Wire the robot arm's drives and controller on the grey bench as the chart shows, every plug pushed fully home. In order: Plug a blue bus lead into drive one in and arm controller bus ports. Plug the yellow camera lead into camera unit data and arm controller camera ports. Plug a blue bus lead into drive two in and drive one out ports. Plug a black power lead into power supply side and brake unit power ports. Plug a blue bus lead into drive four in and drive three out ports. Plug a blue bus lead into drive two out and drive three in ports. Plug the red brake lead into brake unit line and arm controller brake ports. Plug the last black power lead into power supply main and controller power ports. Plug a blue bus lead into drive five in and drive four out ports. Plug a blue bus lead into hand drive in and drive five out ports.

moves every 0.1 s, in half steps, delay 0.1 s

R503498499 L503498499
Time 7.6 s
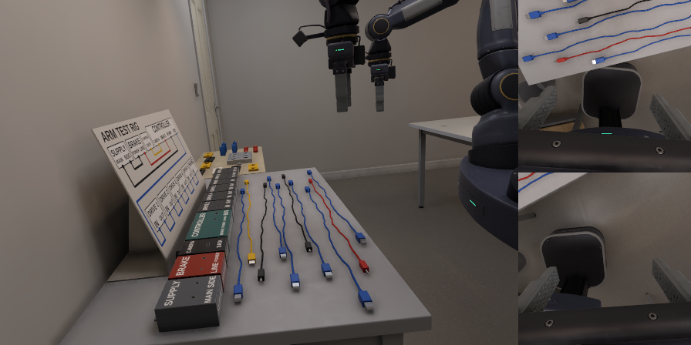C515 R590527511501600500532500595110e663442501 L544517433500600500532500595110e593443374

B503498504
B512491515
B525483530
L497502503 B537475543
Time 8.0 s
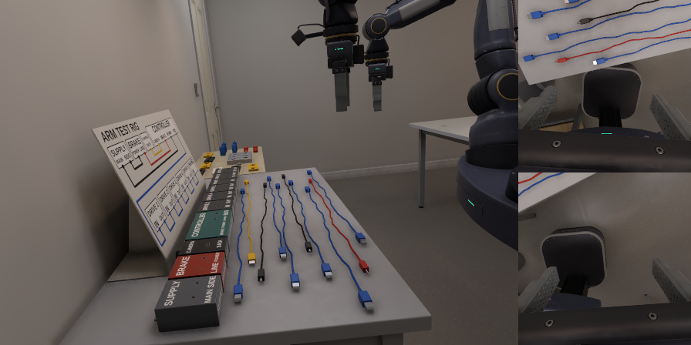C515 R584526512500600500528500596110e657442506 L541517433500600500528500596110e592443377

B545470553
B550466559
B551466562
B551466561
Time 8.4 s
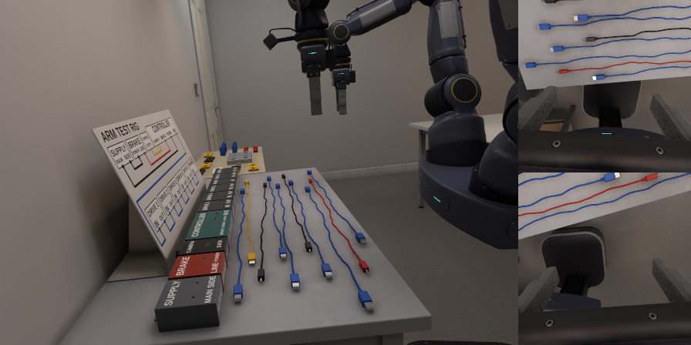C515 R555527519501600500512500599110e628442523 L525517433500600500512500599110e584443385

B546470555
B537475544
B525483530
B512491516
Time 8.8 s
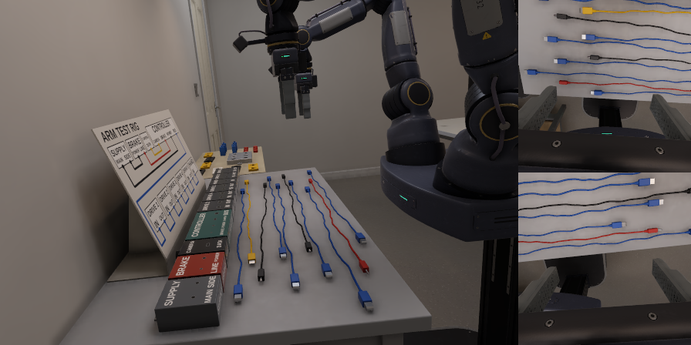C515 R530527520501600500499500600110e604442533 L512517431500600500499500600110e578443391

R505498497
hold
hold
hold
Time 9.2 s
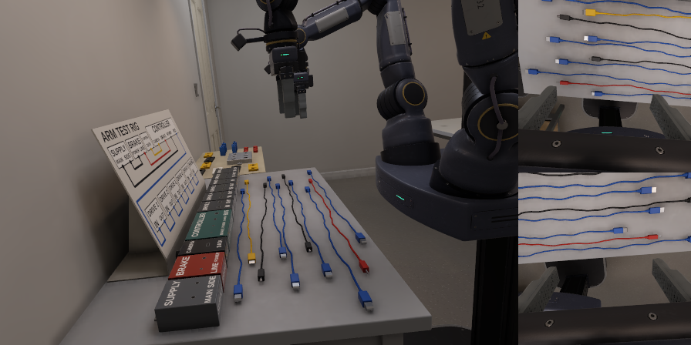C515 R530527519501600500498500600110e602442534 L512517430500600500498500600110e578443391

hold
R503498499
hold
hold
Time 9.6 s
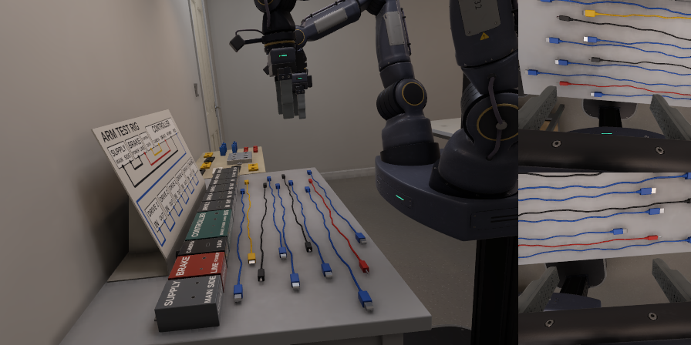C515 R530527519501600500498500600110e602442534 L512517430500600500498500600110e578443391

hold
R487504506499500502500 L492506498499500502500
R470510514501500504500 L480516498501500504500
R442520523499500508500 L461530496499500508500
R421526531501500511500 L449538496501500511500
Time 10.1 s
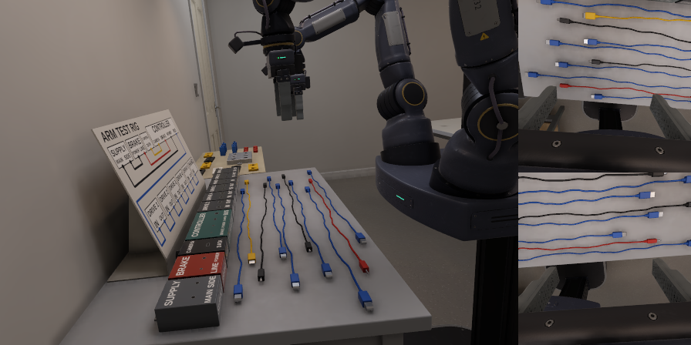C515 R525529521499600500498500600110e597442533 L509519430498600500498500600110e575444392

R409530540500500513500 L441546496500500513500
R402532542500500515500 L435550494500500515500
R400532543500500515500 L435550494500500515500
R398532543501500515500 L434550496500500515500
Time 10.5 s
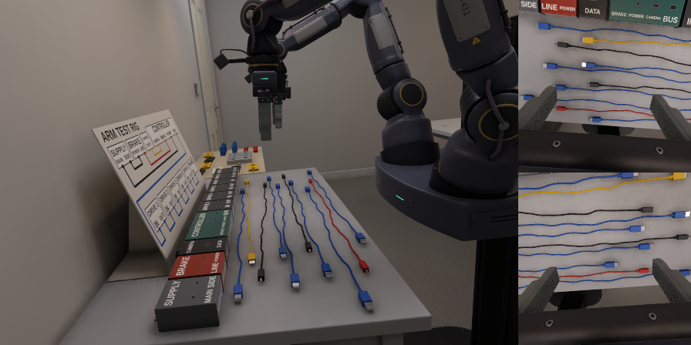C515 R506535529491600499498500600110e581445531 L496529429490599499498501600110e567447395

R398532543501502515500 L435550494500500515500
R400532541499502516500 L437548494501502515500
R403530540499500516500 L439546495501502515500
R412526537500500515500 L443542494500500513500
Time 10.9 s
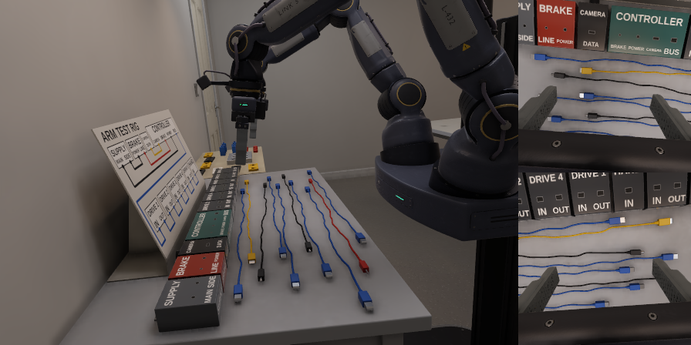C515 R485542538481598499499500600110e566452532 L482540428480598500499500600110e558452398

R430520528501500511500 L455534496499500510500
R454514519501500509500 L470522497499500508500
R479504508 L488510498
hold
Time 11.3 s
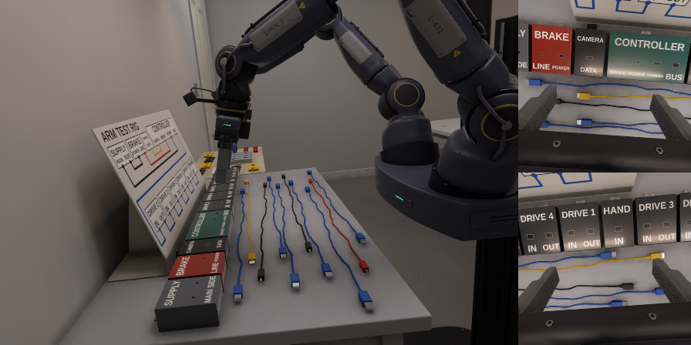C515 R472547544474597500498500600110e558457533 L473546428474597499499500600110e554456400

hold
hold
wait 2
L503496499
R503496497 L503496497
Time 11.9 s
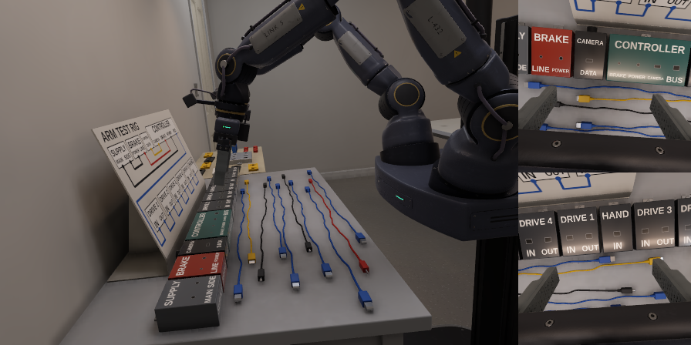C515 R472546544474597500499500600110e558457533 L473546428474597499499500600110e554456400

hold
hold
hold
R504502499503492497460 L504502493497506497460
R505506497507484492460 L507506485494516492460
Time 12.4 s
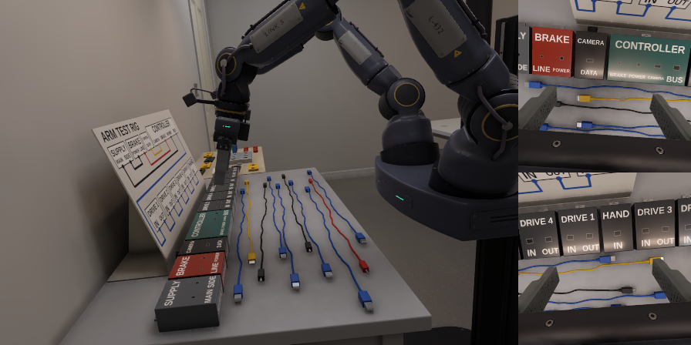C515 R472546544474597500498500600110e558457533 L473546428474597499499501600110e554456400

R506514494515470486460 L509514473488530486460
R507518490521460481460 L512518464481540481500
R510522489524450478460 L514524456478548476460
R509522490524446476460 L514522456476552476460
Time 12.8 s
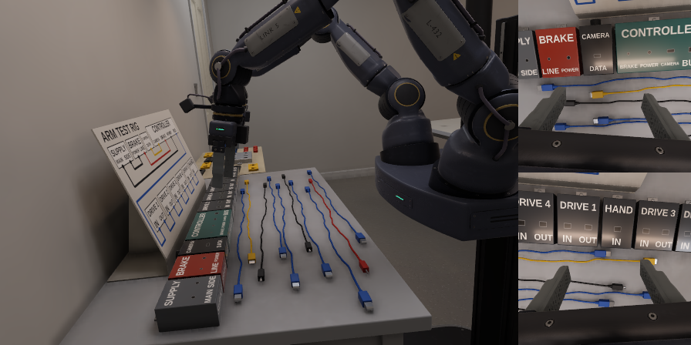C515 R473550543484599506475490596070e553460531 L475549422484599494522510597074e550459398

R509522492524446476462 L513524452474552475460
R509520492526448477500 L513522454476552476472
R509522492526446477500 L513522452476552476500
R509522492524448476500 L512520451476552476500
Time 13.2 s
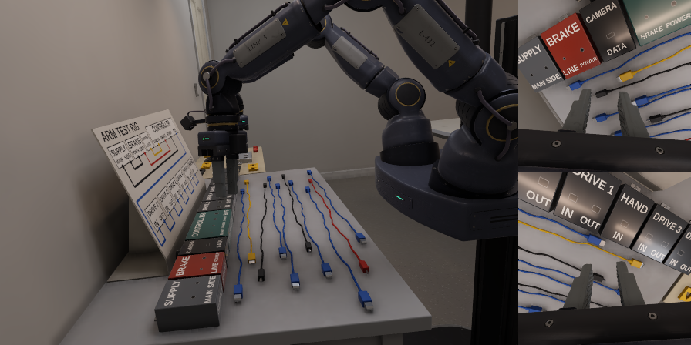C515 R475554541496598520438482577025e547463527 L477554413497598481559517579025e545464397

R508520494524448476500 L512520451476550476500
R506520494526446477500 L510522451474552475500
R507520492526446477500 L510522451474552475500
R507520492526448477500 L509520452476552476500
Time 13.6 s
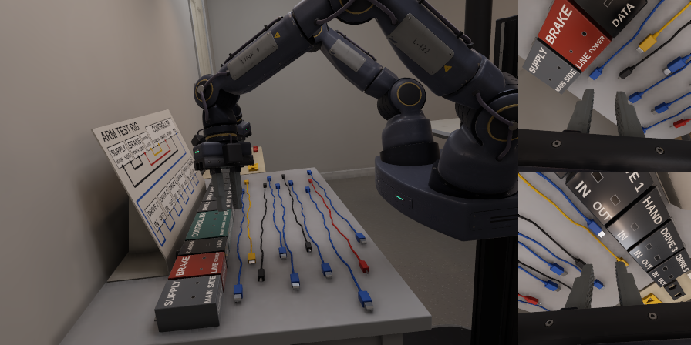C515 R475559540502593537412484545025e543466521 L479559403504593464586516549025e541468399

R504520493526448477500 L509520452476550476500
R504522493524450478500 L508522454476550477500
R504532495519458481500 L507532465481540481500
R504542495515468486500 L504540474486530485500
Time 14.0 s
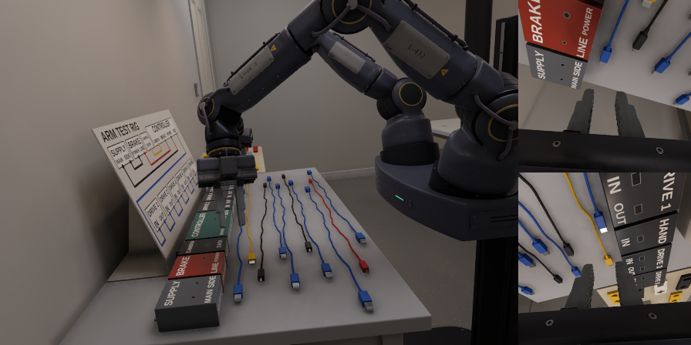C515 R476564539500585553400495508025e539469516 L480564393503585447599505514025e539471400

R501554498509482492500 L503552484492516491500
R503560499 L502560492497508497500
R502548501 L503550499
R503532499 L502532501
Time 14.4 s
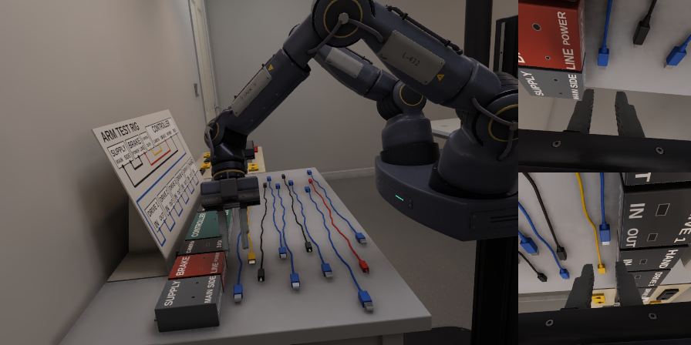C515 R476575538498582557400501497025e535475513 L480575390502582443600499503025e535477401

R503516499 L502516501
hold
R502498501
hold
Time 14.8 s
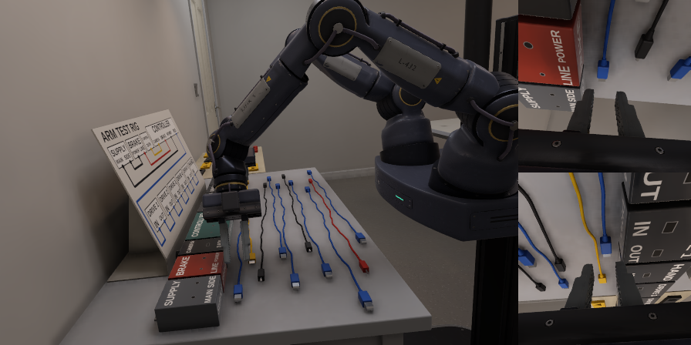C515 R476578538498582557400500497025e534476513 L480578390502582443600500503025e534478402

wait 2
R508498509
R515498519
R519498531500502500500
R519500531
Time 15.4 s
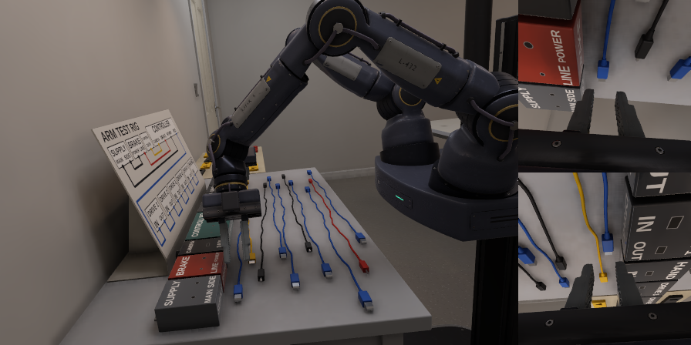C515 R478578541498582557400500497025e535475515 L480578390502582443600500503025e534478402

R514510523502502501500
R507522511
R499534502
R497540501
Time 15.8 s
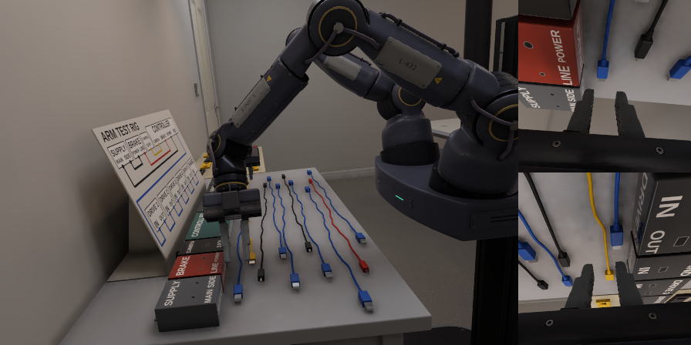C515 R480581545499582558400500498025e534477515 L480578390502582443600500503025e534478402

R500536500
R503526499
R503514497
R504504499
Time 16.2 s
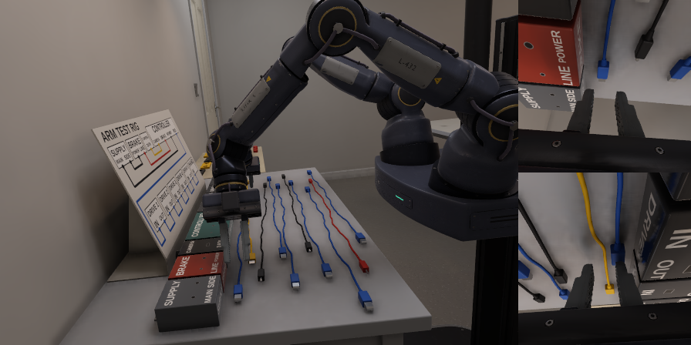C515 R479588545499582558400500498025e531480515 L480578390502582443600500503025e534478402

R509504499
R513504500498500499500
R515504499
R517504499
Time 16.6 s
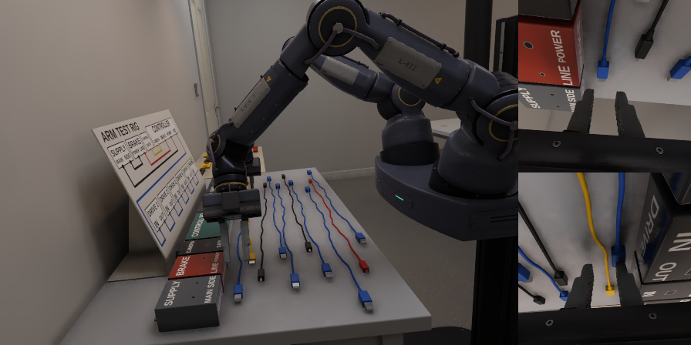C515 R480588545498582558400499498026e532480515 L480578390502582443600500503025e534478402

R515504499
R515504500
R513498500
R509490499
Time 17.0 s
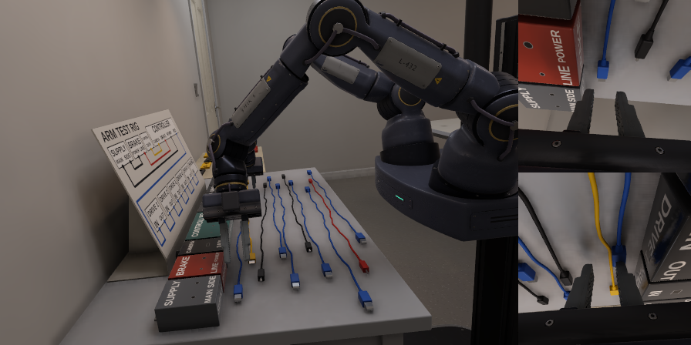C515 R482588545498582558400499498026e532478515 L480578390502582443600500503025e534478402

R495486496
R483484493
R478488491
R480494491500498500500
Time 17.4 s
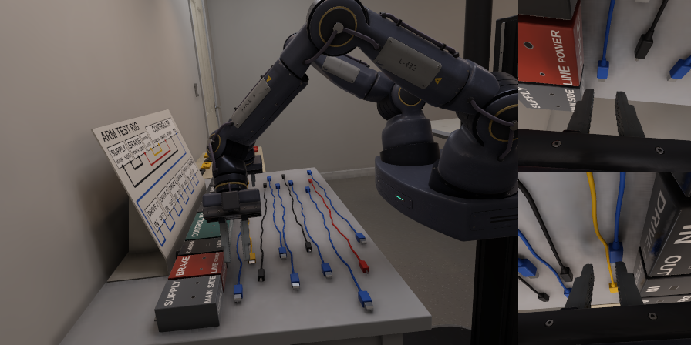C515 R480586544499582557400500498025e532479515 L480578390502582443600500503025e534478402

hold
hold
hold
hold
hold
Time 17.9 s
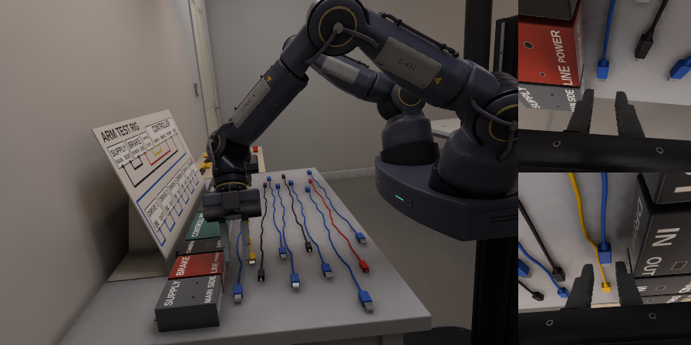C515 R478585543498582557400500497025e532479514 L480578390502582443600500503025e534478402

R503498499500502500500 L503502490
R504498499500504500500 L504506480
R503498499500504500500 L503516478499500502500
R500500500 L501526484
R497504501500502500500 L503536490
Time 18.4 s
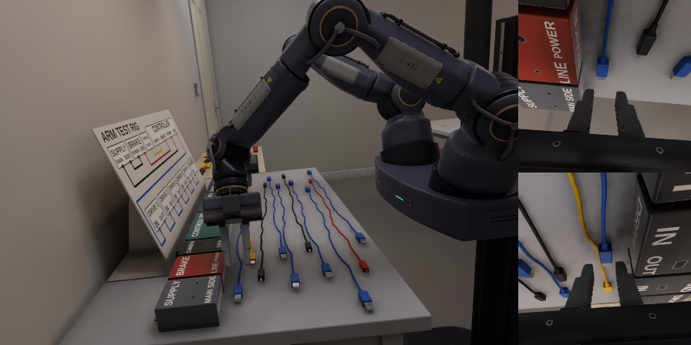C515 R478585543500582557400500500025e532480514 L481580387502582443600500503025e533479400

R498506499 L501536496
R500512500 L500528500
R503518499 L498514499
R502518501 L498508499
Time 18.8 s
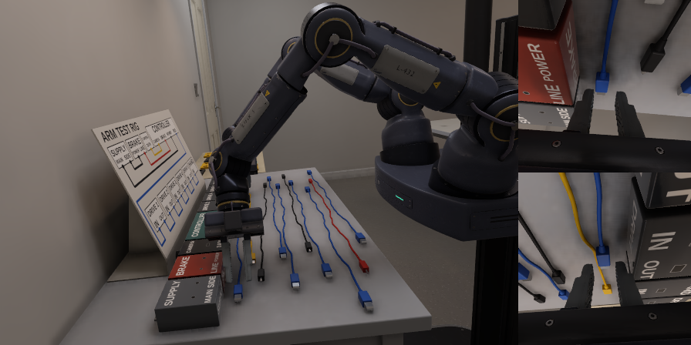C515 R477588543500582557400500500025e530482514 L480587386502582443600500503025e531483401

R500514500 L498508499
L498514499
L500518500
L502518501
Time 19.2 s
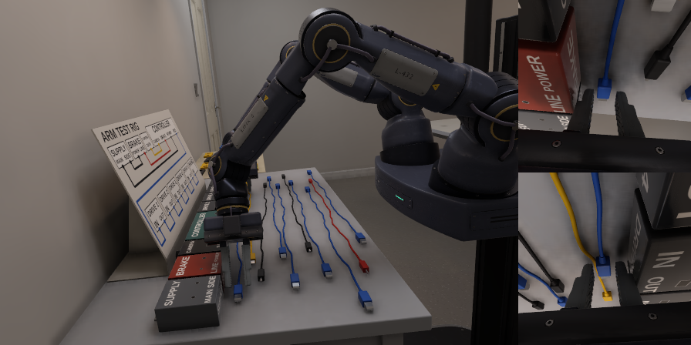C515 R477590543500582557400500500025e530483514 L480590386502582443600500503025e530485401

L502514501
hold
R503498499500500500475 L503504499500502500475
R503500499
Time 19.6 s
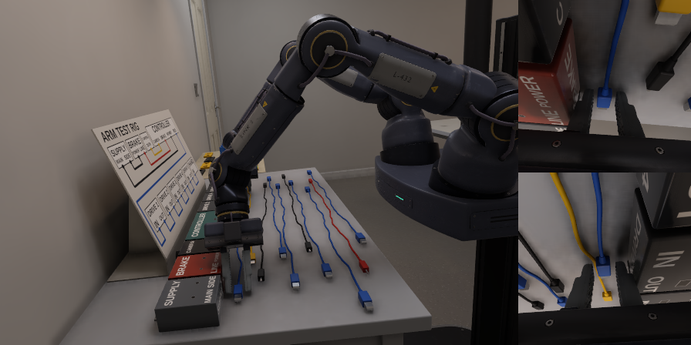C515 R477590543500582557400500500025e530483514 L480592387502582443600501503025e530486402

L503504499500500500500
hold
hold
hold
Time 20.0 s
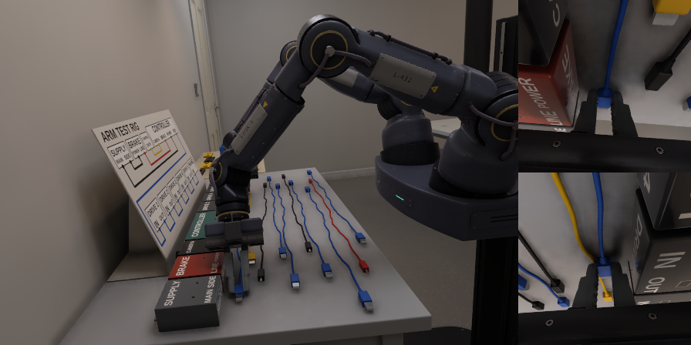C515 R477590543500582557400500500015e530483514 L480592387502582442600500503015e529486402

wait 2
R501490498499502502500 L500494506503500503500
R501478496497504503500 L500482515505498504500
R502460492494506506500 L501462530506494506500
R503448490491510510500 L502448540510490509500e516468497
R500446487484516516500 L501442551514486515500e521462494
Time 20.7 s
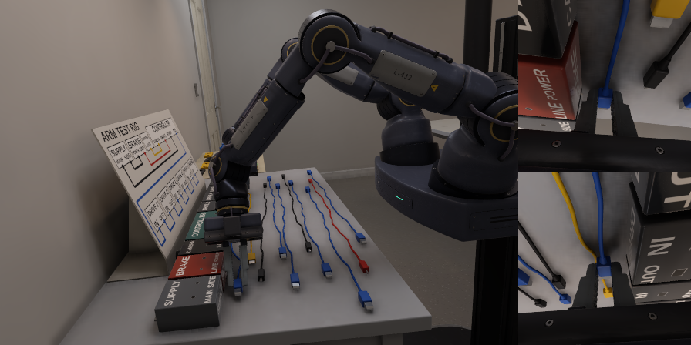C515 R477585542499584555400497503015e533478515 L480587391500584445600503506015e532481402

R500452485479520520500 L502450551517482518500
R500462485472526527500 L501460555522478522500
R503470484467532531500 L501468555525474527500
R501476484464534535500 L502474553527472528500
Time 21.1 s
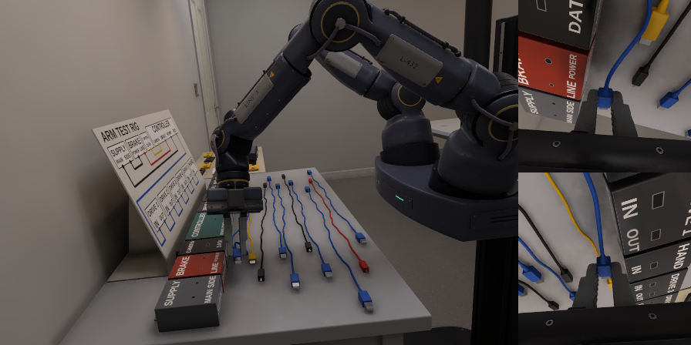C515 R477576540493591541404483521015e540469522 L480578401495590457597515521015e537473400

R499476483463536536500 L501474555529472528500
R501476484464536535500 L501472555529472528500
R499474483464534535500 L499472554529472528500
R499472485463536536500 L499472554528472530500
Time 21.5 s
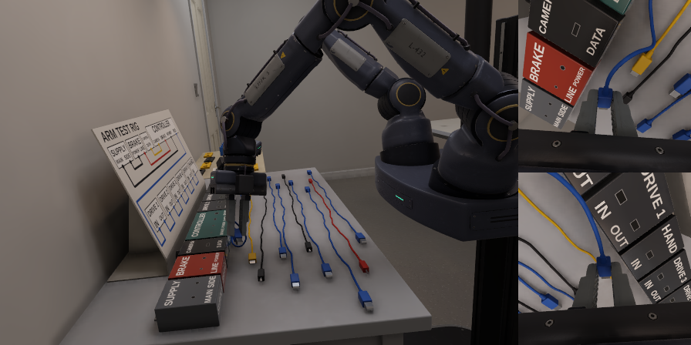C515 R477572536478595521419470550015e549462529 L479572413483595472586528543015e543466399

R499472485463536536500 L499472554528472530500
R500472485464534535500 L500472552529472528500
R499472485464534535500 L498470552529472528500
R498472487466534535500 L497470554528472530500
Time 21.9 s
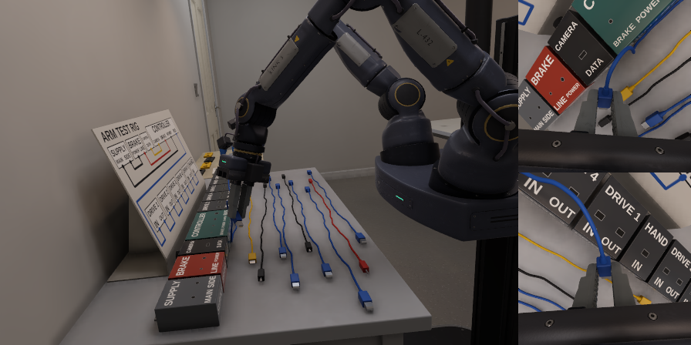C515 R476566533457590505443468576015e558457533 L479567424468594487568533566015e549459402

R498474487466534533500 L497474556528472530500
R496478486469530532500 L492478565529470533500
R492484485472526527500 L489484574531468533500
R488488484476524524500 L484490583533466534500
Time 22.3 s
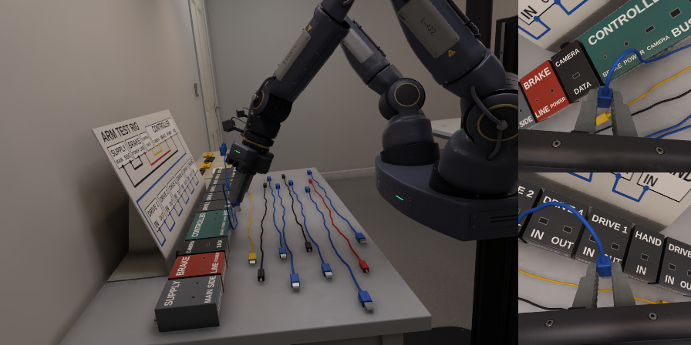C515 R475562531437578498469478592015e561455533 L477562437449586497545530584015e556455416

R488492484478522522500 L482496582532466531500
R488494484478520522500 L481496584533466534500
R488496484479520520500 L482492582533466536500
R485500487481520519500 L477490579531470535500
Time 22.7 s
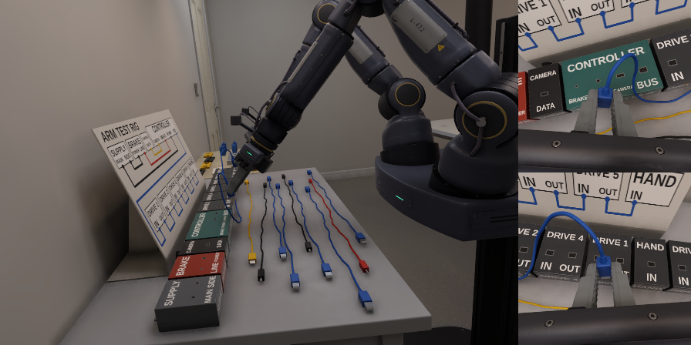C515 R472561528425566497487490599015e558456532 L473562454431573501518516597015e571465456

R482508486484516518500 L472500567526474531500
R475524488489510513500 L469520545519480521500
R469538492494506506500 L467538525513488513500
R468542496497504503500 L467544506
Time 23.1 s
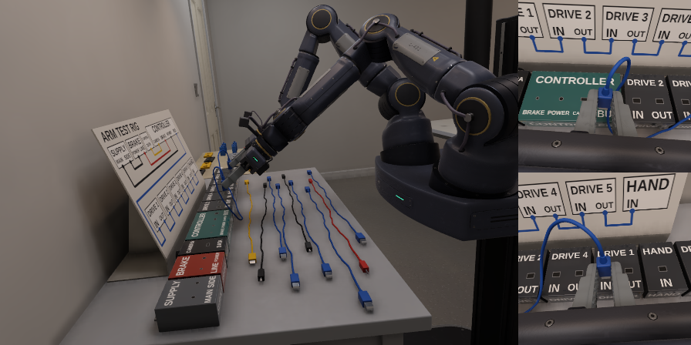C515 R468564525418558498498499600015e551462531 L468563467419559499500501600015e578485475

R472540497 L471542499
R480530498 L480530498
R488518498 L488520498
R494508498 L494508498
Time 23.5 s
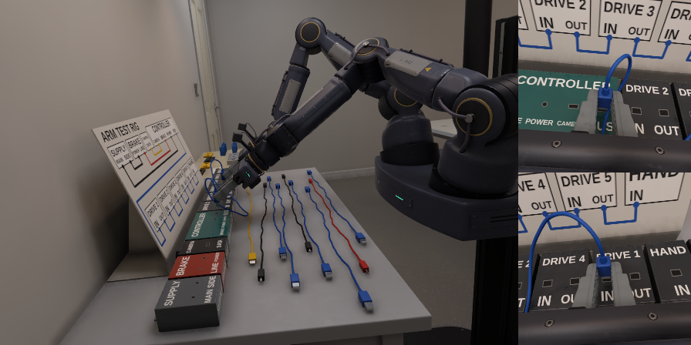C515 R462572525418557499499500600015e544468530 L462571467418558499499500600015e574493477

hold
hold
R503502499 L503504497
R503506499 L501508496500498500500
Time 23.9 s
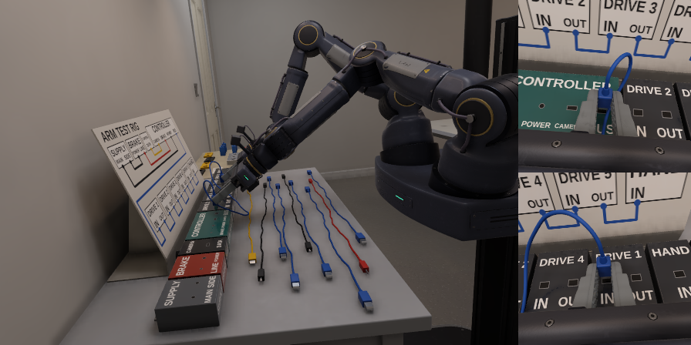C515 R461573525418557499499500600015e544469530 L461572467418558499499500600015e573494477

R503510499502500501500 L501512496
R501512498 L501514498
R501514498 L501514498
R503512499 L501514498
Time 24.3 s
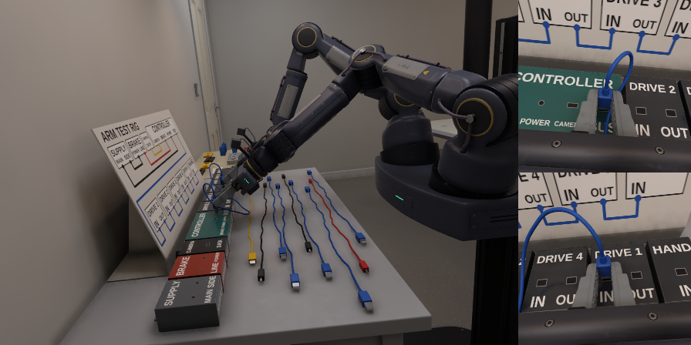C515 R461575525418557499499500600015e542471530 L461575467419558499498500600015e573497478

R503510499 L503510499
R501510498 L503510499
L503508499500500500500
hold
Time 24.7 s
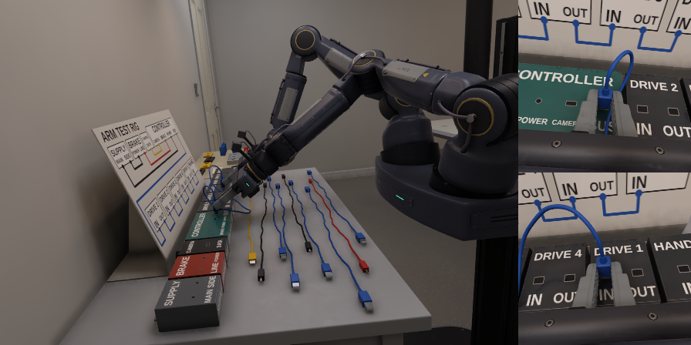C515 R461577525418557499499499600015e541472530 L461577467418557499498500600015e573500479

hold
R501506498 L501506498
R501510498501500498500 L501510498
R501518498 L501516498501500498500e494510500
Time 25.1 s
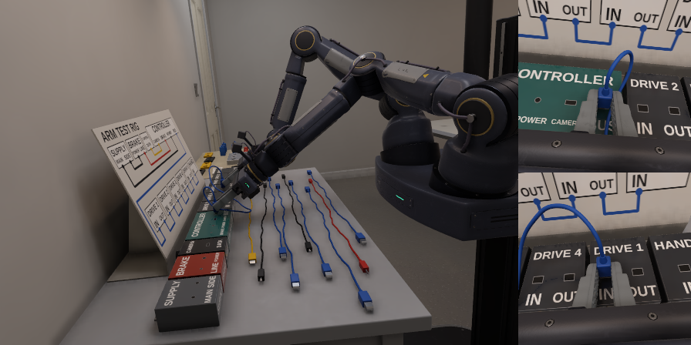C515 R461577525418557499499499600015e541472530 L461577467418557499498500600015e573500479

R501524498499498496500 L501520498e495516503
R501524498 L501524498499500496500e494512500
L501524498
R501516498 L501518498
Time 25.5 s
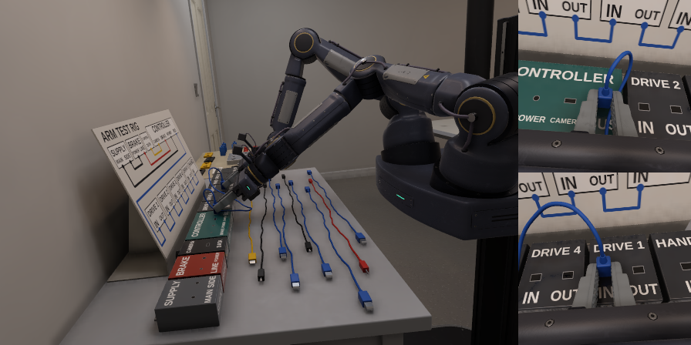C515 R461579525417556499498500600015e540474531 L461578467418557498498500600015e574503480

hold
hold
R501508498501500496500 L501510496
R501500498501500496512 L501502496501500498512
